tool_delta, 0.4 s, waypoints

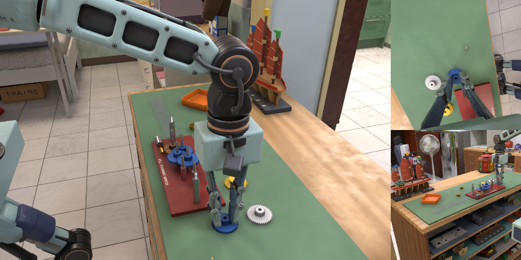R 44 426 419, 0 100 -1, -97 0 -26, 20. Base. Camera 465, -1 51 86, 100 2 0

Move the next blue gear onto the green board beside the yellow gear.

R500500500500500500514 B500500500
